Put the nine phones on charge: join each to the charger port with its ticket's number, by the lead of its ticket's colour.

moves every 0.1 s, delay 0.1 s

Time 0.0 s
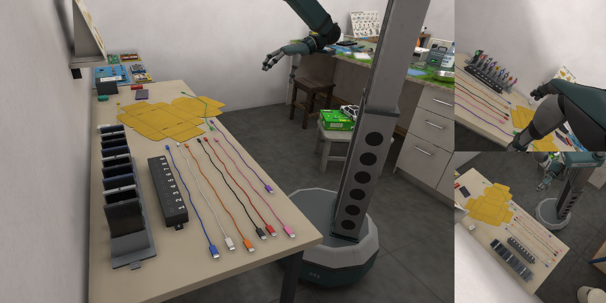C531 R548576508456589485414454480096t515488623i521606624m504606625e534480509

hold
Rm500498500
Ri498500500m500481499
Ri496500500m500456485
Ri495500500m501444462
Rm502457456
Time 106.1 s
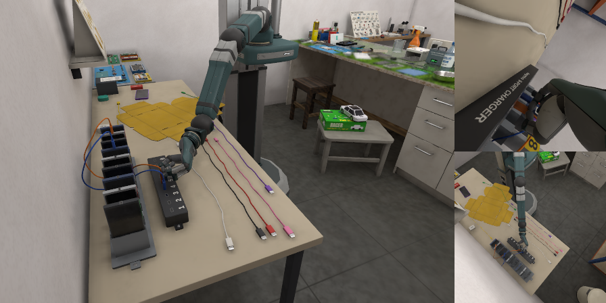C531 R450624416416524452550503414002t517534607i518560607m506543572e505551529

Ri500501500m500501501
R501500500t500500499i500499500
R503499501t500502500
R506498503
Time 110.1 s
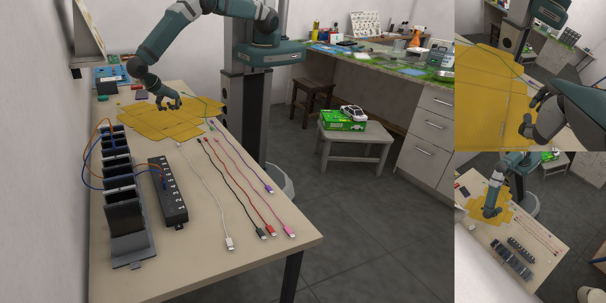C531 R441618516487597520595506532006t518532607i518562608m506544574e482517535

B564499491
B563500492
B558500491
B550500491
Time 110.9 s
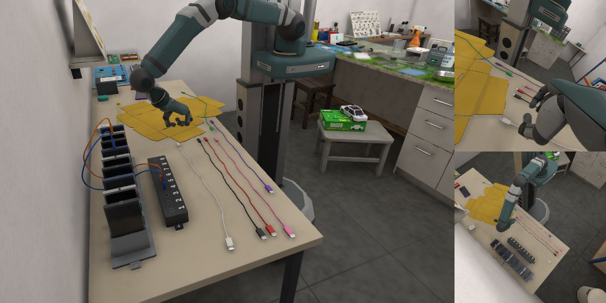C531 R455618482488597521596506527006t518532607i518562608m506544574e495517502

hold
hold
hold
hold
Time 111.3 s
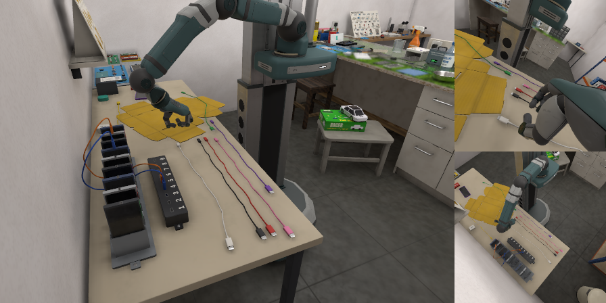C531 R455618481488597521596506527006t518532607i518562608m506544574e495517501

hold
hold
R499510503498497499500
R498522506495495498500
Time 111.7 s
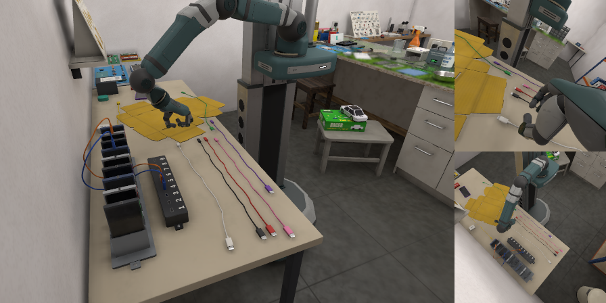C531 R455618481488597521596506527006t518532607i518562608m506544574e495517501

R497530508494493498500
R497533508494493498500
R498531505495495499500
R499526503
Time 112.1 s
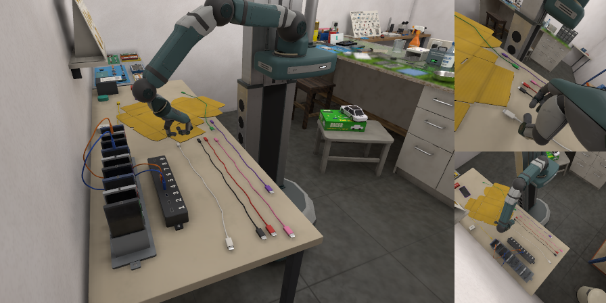C531 R454630483490599512593506535006t518532607i518562608m506544574e493523502

R500520501
R500515500
R500510500
R501507500
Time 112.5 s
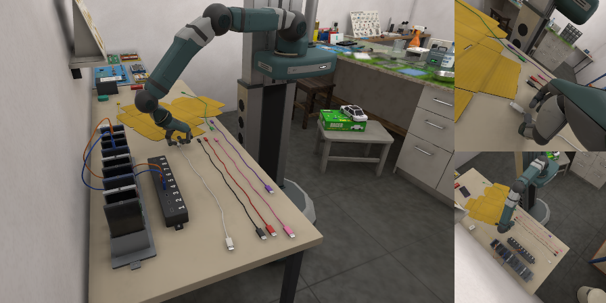C531 R454640484490599510593506537006t518532607i518562608m506544574e491530502

hold
hold
R500500500
hold
hold
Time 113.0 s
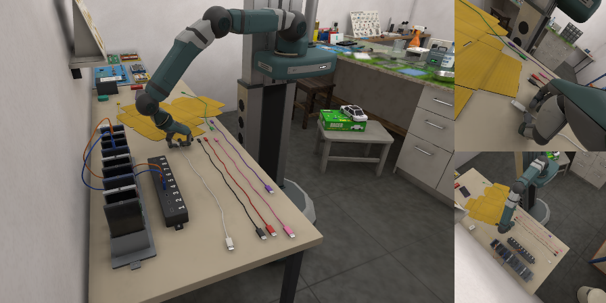C531 R454641484489599510593506537006t518532607i518562608m506544574e491531502

R499500500
R498500499t499504500i500495500
hold
Ri501495500
R500500500t500502500i500495500
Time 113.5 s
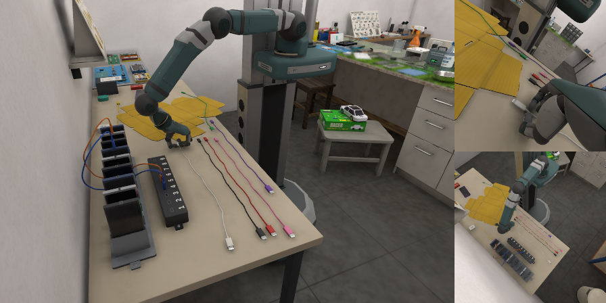C531 R453641484489599510593506537002t517534607i518559608m506544574e491532502

Rt500502500i500495500
Ri500495500
Rt500498499i500499499
Rt501506496i501493496m500500499
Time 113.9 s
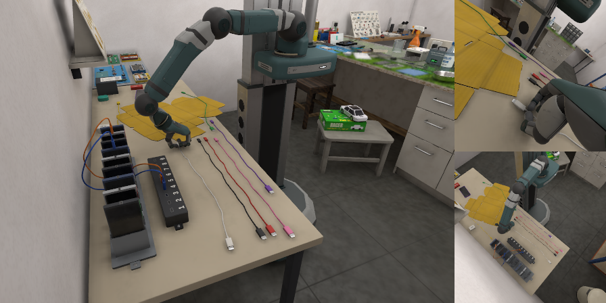C531 R453641484489599510593506537000t517537607i519554608m506544574e491532502

Rt503516489i504484489m500500497
R500499500t500503501i500498501m500500501
Rt500502502
Rt500503502
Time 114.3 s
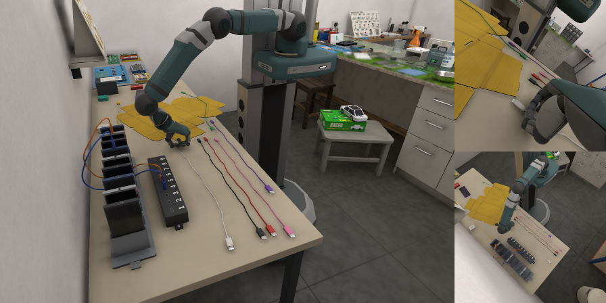C531 R453641484489599510593506537000t518539605i520550606m506544572e491532502

Rt500504500
Rt501502498i501497498m500500498
Rm500500497
Rm500500497
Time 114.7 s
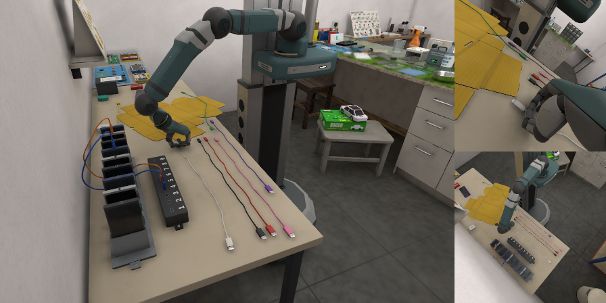C531 R453641484489599510593506537000t518540607i519552608m506544573e491532502

Rt500501499i500498499m500500498
Rt500499500i500502500
Rt500495500i499507500m500500502
Rt500492501i499511500
Rt500493500i498509500
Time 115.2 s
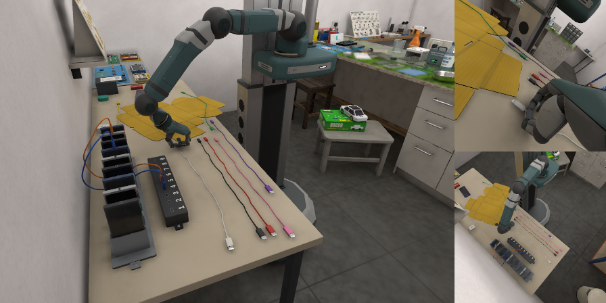C531 R453641484489599510593506537000t518537606i519555608m506543572e491532502

Rm500500502
R500500500500501500500i499502500
R500501500504506501500
R500503501507510502500
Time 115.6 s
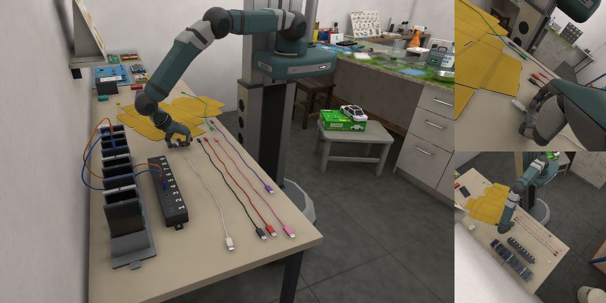C531 R453641484489599510593506537006t518532606i518562608m506543574e491532502

R500504501505508502500
R500503500502503501500
R501502500
R500502500
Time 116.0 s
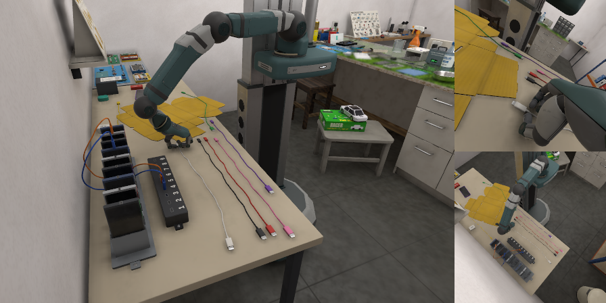C531 R453642484488598518596506528006t518532606i518562608m506543574e491535501

Rt500505501i500496501
R500501500t500505500i500497501
Rt500504500i500497501
Rt500502500i500496501
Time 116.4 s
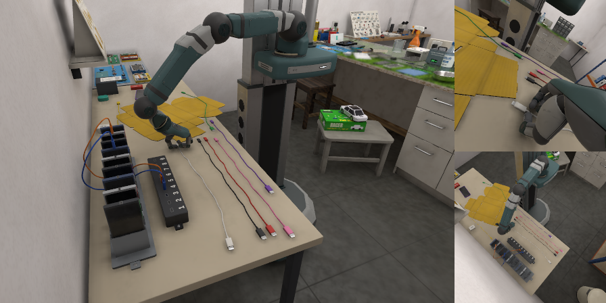C531 R453642484489598518596506528002t518535607i518560607m506543574e491535501

hold
Rt500501500i501496500
Rt500496500i501496500
Ri500496500
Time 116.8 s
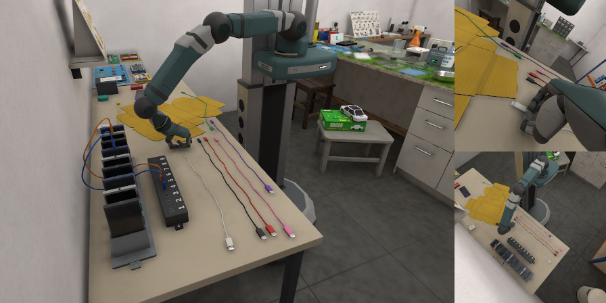C531 R453642484489598518596506528000t518537607i519556608m506543574e491535501

Rt500498500i499501501
Rt501512494i501492495m500500498
Rt503523486i504483487m500500497
Rt504528479i506477480m500500497
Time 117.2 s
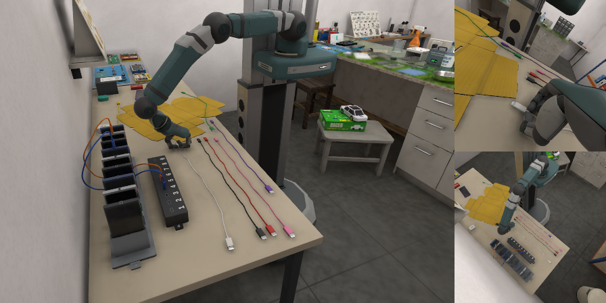C531 R453643484488598518596506528000t518536606i519553607m506543574e491535501

Rt503525483i505479483m500500497
Rt504526480i506476479m500500497
R500500500t504526480m500500497
Rt505527479i507475478m500500497
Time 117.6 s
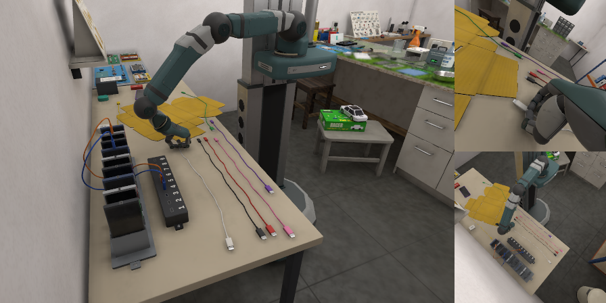C531 R453642484488598518596506528000t518539605i519553608m507544570e491535501

Rm500500497
hold
Rt505527478i507474476m500500497
hold
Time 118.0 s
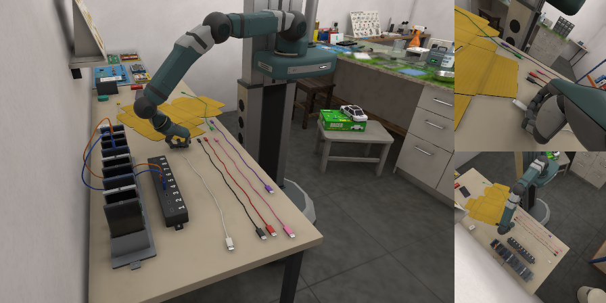C531 R453642484488598518596506528000t518539606i519553608m507544567e491535501

hold
Rm500501498
hold
hold
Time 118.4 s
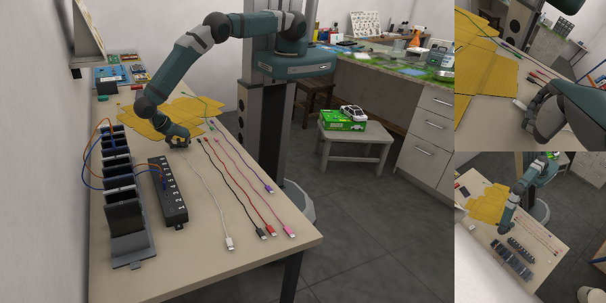C531 R453642484488598518596506528000t518539606i519553608m507545563e491535501

R501500500
R501499500
R500497500t504525480i506475478m500501499
R500493500t504522484i506477482m500501498
R500489500t503519487i505480485m500501497
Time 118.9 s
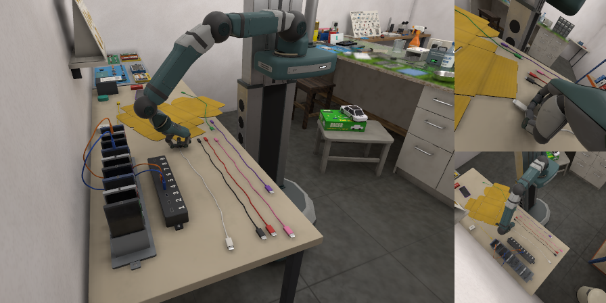C531 R453641484488598518596506528000t518539606i519553608m507545563e491534501

R500485498500501502500t502516490i504484488
R501482495498503508500t502515492i503485490m499500500
R503479491497505514500t502515491m500500501
R504474488495507518500t502517490i504483488m500499502
